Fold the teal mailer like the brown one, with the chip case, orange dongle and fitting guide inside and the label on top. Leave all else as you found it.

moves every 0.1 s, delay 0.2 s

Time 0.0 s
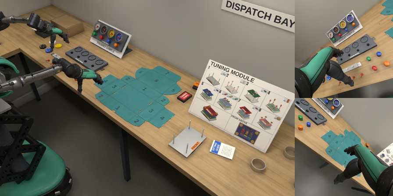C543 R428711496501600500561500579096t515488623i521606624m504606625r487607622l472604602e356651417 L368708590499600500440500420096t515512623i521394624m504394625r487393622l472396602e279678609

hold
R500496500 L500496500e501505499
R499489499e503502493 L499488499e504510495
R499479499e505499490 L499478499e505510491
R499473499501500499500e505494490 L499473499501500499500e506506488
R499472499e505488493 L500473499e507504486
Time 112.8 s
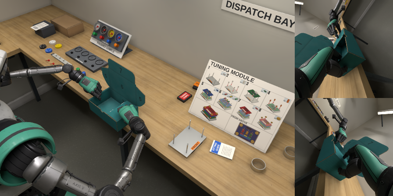C543 R473736471496579561437450560018t516524624i515572625m506543573r490540565l478539558e470707349 L434742508541591509429526565000t514463622i516444623m507454563r490457556l478458551e318699503

R497508503484499486500t500503500i501495500
R498508503483499487500i501497500r500501499l500500499
R498509503482499487500
R499509503480499485500
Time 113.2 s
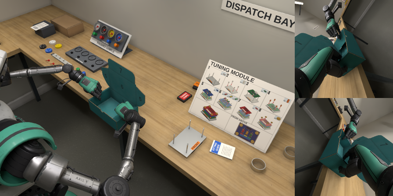C543 R473738471513589543430477567014t515527624i515569625m506543570r490540563l479540557e474700354 L434742508541591509429526565000t514463622i516444623m507454563r490457556l478458551e318699503

R499509503478500482500
R499508503477500479500t501504499i500495499
R500507502478500479500
R502505501484500484500m500500499
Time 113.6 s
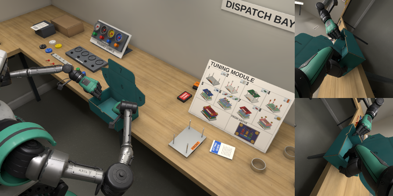C543 R473741471533593518428512569013t515528624i516568625m506543570r490541562l479540556e477697367 L434742508541591509429526565000t514463622i516444623m507454563r490457556l478458551e318699503

R503503500491500491500t501504500i501496500r500500499l500500499
R505502498i501495500m500501498
R506503497t500505499r500500498
R506503497t500503499r500500499
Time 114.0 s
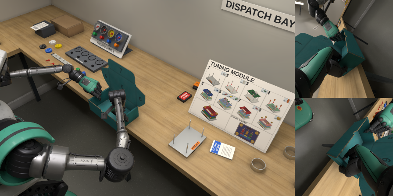C543 R473741471550587501433538564011t516529624i515567624m506543569r490541562l479540556e476695375 L434742508542591509429526565000t514463622i516444623m507454563r490457556l478458551e318700503

R506503497t500501499i501494499m500500501
Rr500500501l500500501
Ri501493499
Rt499500500m500500501r500500502
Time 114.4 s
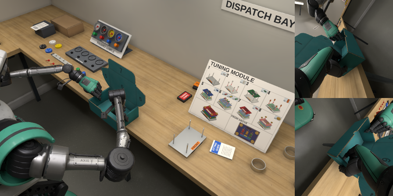C543 R474741470550587501433538564011t516530623i515569625m506544569r490541561l478540555e477695374 L434742508542591509429526565000t514463622i516443623m507454563r490457556l478458551e318700503

hold
R505504498501500502500
R505505498503500504500t500502500i501494499m500500501
R506505497505501506500
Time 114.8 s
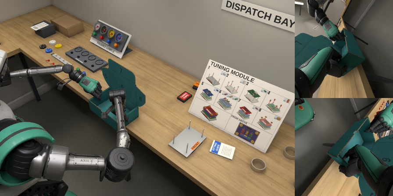C543 R474741470549587501433537564011t516530623i515569625m506544570r490541563l478540556e477695374 L434742508542591509429526565000t514463622i516443623m507454563r490457556l478458551e318700503

R506505497505501507500
R505505498504500505500
R504504499
R503503499501500501500
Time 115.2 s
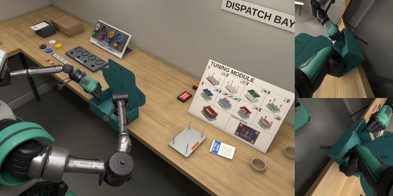C543 R474741470542590507431527567009t516532623i515569625m506544570r490541563l478540556e477696370 L434742508542591509429526565000t514463622i516443623m507454563r490457556l478458551e318700503

R503501499501500502500
R504497499505500506500
R504494499509500511500e501499482
R505493499513500515500t500502500i501493499
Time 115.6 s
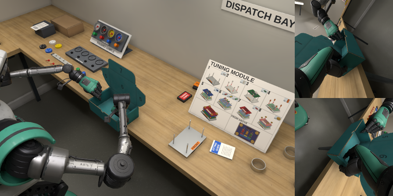C543 R474741470540591510430523567009t516532623i515569625m506544570r490541563l478540556e477696368 L434742508542591509429526565000t514463622i516443623m507454563r490457556l478458551e318700503

R505494498515500516500i501493499
R505498498516500517500
R505499498516501516500t500503499i501492498
R505499499514501514500t500505499i501491498m500500499r500500499l501500500
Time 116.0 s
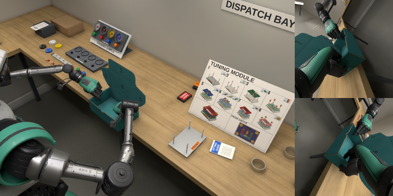C543 R474739470520594527427496569008t516532623i516567625m506544570r490541563l478540556e476698359 L434742508542591509429526565000t514463622i516443623m507454563r490457556l478458551e318699503

R505499499511501510500t500506498i501490498
R504500500506500506500t500507498i501490498l501500499
Rt500508498i501489497m500500499l500500499
Rt500509498i501488497r500500499
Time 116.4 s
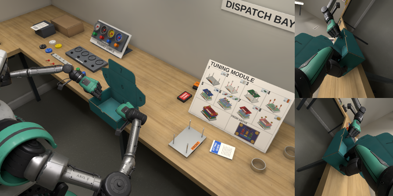C543 R475739469507591541430475567005t516534623i516564625m506544569r490541562l479540556e474701354 L434742508542591509429526565000t514463622i516443623m507454563r490457556l478458551e318699503

Rt501510497i501487496m500500499l500500499
Rt502511497i502487496m500500497r500501498l500501498
Rt502512497i502486496r500500497
Rm500500497l500501498
Rm500500497r499501497l500501498
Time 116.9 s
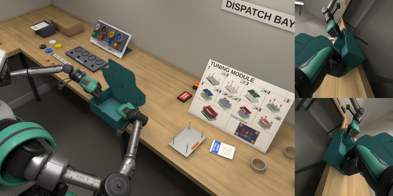C543 R475739469507591541430475567003t515535623i516563625m507544567r490541560l479540554e474701354 L434742508542591509429526565000t514463622i516443623m507454563r490457556l478458551e318699503

hold
hold
Rm500501499r500501499l500500499
hold
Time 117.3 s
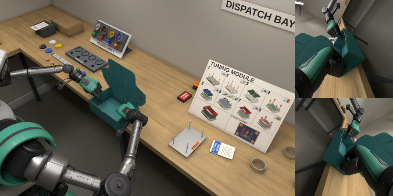C543 R475739469507591541430475567003t515535623i515563625m507544563r490543557l478542551e474701354 L434742508541591509429526565000t514463622i516443623m507454563r490457556l478458551e318699503

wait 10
Rt501508497i501491497
Rt500502499i500498499
Rt500499500i500501500
Rt500499500i500501500
Rt500498500i500501500
Rt500498500i500501500
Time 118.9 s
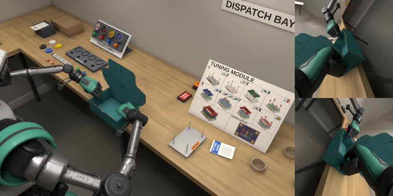C543 R475739469507591541430475567007t515533624i515566626m507545563r490543556l478542551e474701354 L434742508542591509429526565000t514463622i516443623m507454563r490457556l478458551e318699503

Rt500498500
hold
R501501501499501499500
R500501502496501496500i501499499
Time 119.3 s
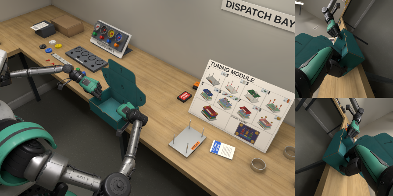C543 R475739469507591542430475567011t515531624i515569626m507545563r490543556l478542551e474701354 L434742508541591509429526565000t514463622i516443623m507454563r490457556l478458551e318699503

R499502503493500493500i501498499
R497502505489499489500
R496503506487500486500
R497503506485500485500i500498499
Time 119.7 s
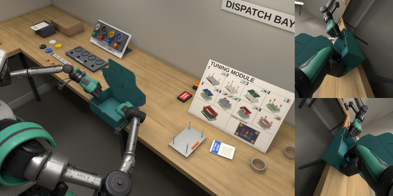C543 R474739470515593534428487569011t515530624i515568625m507545563r490543556l478542551e475699357 L434742508541591509429526565000t514463622i516443623m507454563r490457556l478458551e318699503

R497505505485500484500
R498506504485500484500i500498500
R498507503485500484500t500501500i500501501m499499511r500497510l501497508
R498507503485500485500t500506499i500497500m500499510r500498508l501498507
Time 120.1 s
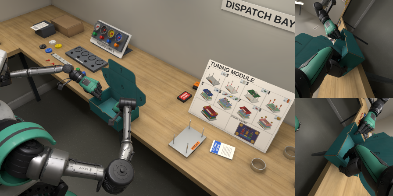C543 R474741471538592512430520568012t515529624i515567625m507545563r490543557l478542551e477696367 L434742508541591509429526565000t514463622i516443623m507454563r490457556l478458551e318699503

R499506503487500486500t501514496i501489497m500500506r500499505l501499504
R500504502491500490500t502525491i503477492m500501498r500501498l500501498
R500503501495500495500t504534486i505470488m500500497
R502503500t503533486m500500497r500500497
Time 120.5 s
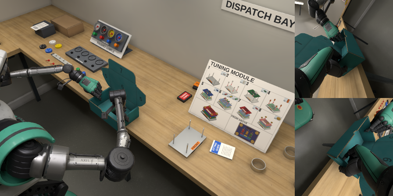C543 R474742471552586499434540564011t515529624i515567624m507544571r490541563l479540557e476694376 L434742508542591509429526565000t514463622i516443623m507454563r490457556l478458551e318699503

R502502500498500499500i505471488m500500497r500500497l501501498
R500502500i503477489m500500497l501501498
R500501501t503529487i502480490m500500497r500501497
R500501500m500500497l500500498
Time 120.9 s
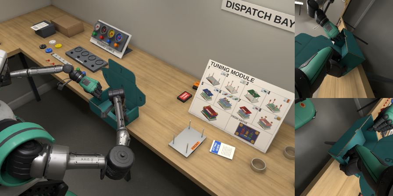C543 R475742470553585497435543563000t516536622i518556622m507544567r490541559l479541554e476694377 L434742508541591509429526565000t514463622i516443623m507454563r490457556l478458551e318699503

R501500500r500501498
R501500500m500501498r500501498l500501498
R501500500
hold
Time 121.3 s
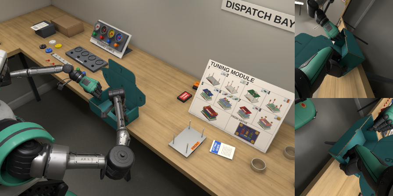C543 R475741470553585497435542563000t517538622i518558623m507544563r490542557l478541551e476694376 L434742508542591509429526565000t514463622i516443623m507454563r490457556l478458551e318699503

hold
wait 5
R501501500502500502500
R502501500505500505500e502499490
R503501500507500507500
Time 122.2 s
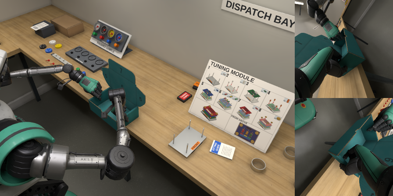C543 R475741470552586498434541563000t517538622i518558623m507545563r490542556l478542551e477694375 L434742508542591509429526565000t514463622i516443623m507454563r490457556l478458551e318699503

R503501500508500508500t502520491i501482492
R502502500506501506500t501506498i500494498
R501501501503500503500t500499500i501501500
R501500501501500502500
